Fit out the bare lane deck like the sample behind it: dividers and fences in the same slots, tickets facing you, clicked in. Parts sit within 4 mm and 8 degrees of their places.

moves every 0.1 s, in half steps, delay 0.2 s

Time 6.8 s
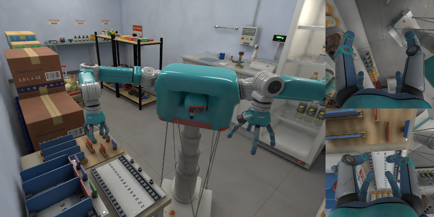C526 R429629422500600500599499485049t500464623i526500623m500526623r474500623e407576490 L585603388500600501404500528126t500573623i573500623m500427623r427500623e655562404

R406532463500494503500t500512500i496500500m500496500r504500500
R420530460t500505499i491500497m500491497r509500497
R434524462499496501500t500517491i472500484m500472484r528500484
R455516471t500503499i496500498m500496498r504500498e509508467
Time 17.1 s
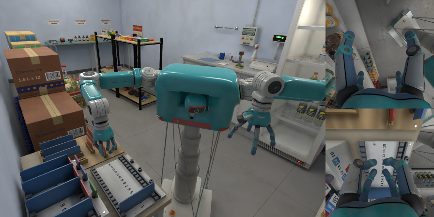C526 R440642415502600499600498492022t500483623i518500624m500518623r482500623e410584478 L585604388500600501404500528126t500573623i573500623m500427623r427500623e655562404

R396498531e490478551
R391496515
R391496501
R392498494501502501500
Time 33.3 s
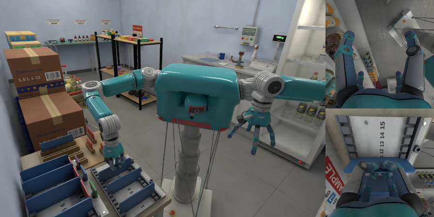C526 R454655403503600500600497492003t500492622i508500623m500508622r492500622e417593465 L585604388500600501404500528126t500573623i573500623m500427623r427500623e655562404

Rt500515490i473502478m500474480r526502480
Rt500505497i489501494m500490494r510501494
R499500501t500499500i501500500m500501500r499500500
R499498501t500498500i502500500m500502500r498500500
R501496501t500497500i503500500m500503500r497500500
R501488501t500496500i504500500m500504500r496500500
R499476501t500493501i508500500m500507500r493500500
R499456501t500493501i508500500m500507500r493500500
R497444506t500496501i505500500m500505501r495500501
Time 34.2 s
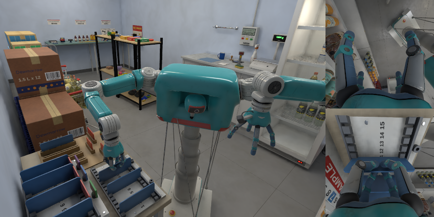C526 R454653403503600500600497492012t500487622i512500623m500512623r488500623e417593465 L585604388500600501404500528126t500573623i573500623m500427623r427500623e655562404

R488448516
R472462529
R452480548
R435492562
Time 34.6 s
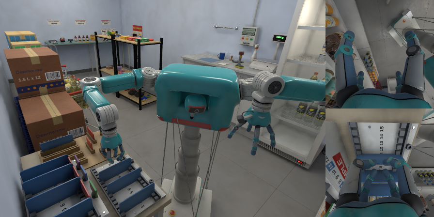C526 R452643405503600500600497492023t500482623i518500623m500518623r482500623e415588467 L585604388500600501404500528126t500573623i573500623m500427623r427500623e655562404

R427496568m500499500
R422498567e471474583
R417500562501500501500e479470580
R411498553
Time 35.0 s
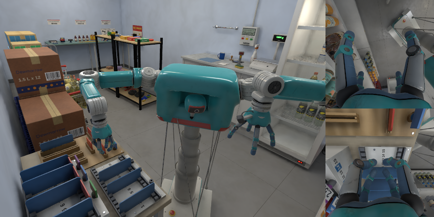C526 R437642418503600500600497492023t500482623i518500623m500518623r482500623e408584482 L585604388500600501404500528126t500573623i573500623m500427623r427500623e655562404

R406498546
R405498542499502501500
R403498538
R402496534
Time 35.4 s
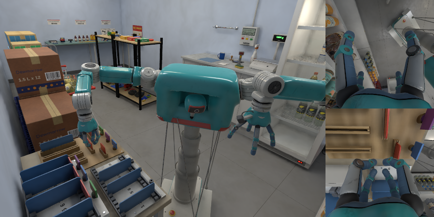C526 R417642430502600500600498492022t500482623i518500623m500518623r482500623e405578499 L585604388500600501404500528126t500573623i573500623m500427623r427500623e655562404

R402496531501500501500
R400498529
R400498529500500503500
R403496529
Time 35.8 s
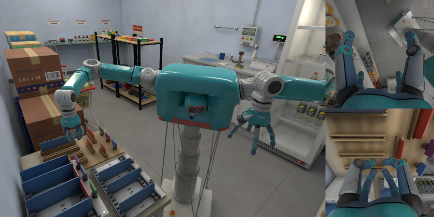C526 R395641437501600500600499492022t500482623i518500623m500517623r482500623e405576507 L585604388500600501404500528126t500573623i573500623m500427623r427500623e655562404

R413496528
R428498523
R452498515e500502492
R472498509e501498496
